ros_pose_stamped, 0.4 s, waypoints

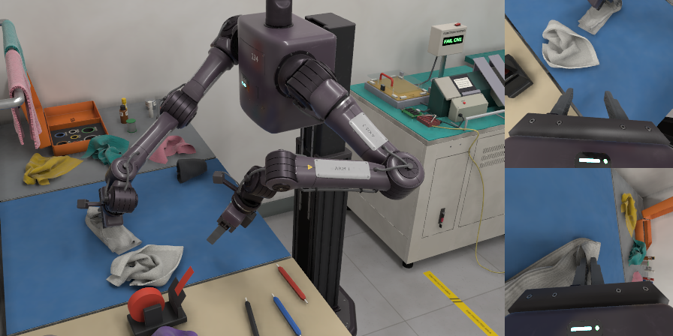R 580 -72 816, 17 -76 -62, -12 -64 76, 7. L 343 250 891, 40 -40 -82, -71 -71 0, 59. Base. Camera 734 1334 1744, -36 -79 -50, -91 41 -1
right_pose: {position: {x: 0.5805, y: -0.0721, z: 0.8156}, orientation: {x: 0.901, y: -0.017, z: 0.104, w: 0.422}}
right_gripper: {position: 0.0065}
left_pose: {position: {x: 0.3430, y: 0.2496, z: 0.8910}, orientation: {x: 0.882, y: -0.364, z: 0.276, w: 0.114}}
left_gripper: {position: 0.0589}
base: {forward: 0.0000, left: 0.0000, turn_left: 0.000}

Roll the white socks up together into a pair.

right_pose: {position: {x: 0.5788, y: -0.0758, z: 0.8196}, orientation: {x: 0.901, y: -0.017, z: 0.104, w: 0.420}}
right_gripper: {position: 0.0245}
left_pose: {position: {x: 0.3433, y: 0.2502, z: 0.8913}, orientation: {x: 0.882, y: -0.361, z: 0.281, w: 0.114}}
base: {forward: -0.0004, left: 0.0000, turn_left: 0.000}
